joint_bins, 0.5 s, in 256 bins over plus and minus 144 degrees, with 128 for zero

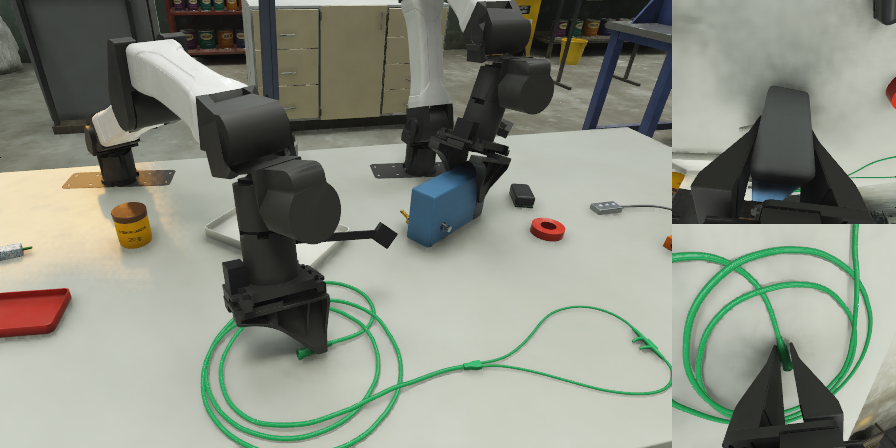R joints 34 65 32 66 97 104, 538 54 835, 31 7 -95, 89 32 32, 14. L joints -14 -21 137 55 72 -66, 249 332 867, 21 -27 -94, 80 61 0, 47. Camera 924 26 1231, -85 10 -52, 11 99 2

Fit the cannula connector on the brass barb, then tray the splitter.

128 128 129 128 128 128 0 128 128 128 128 128 128 125
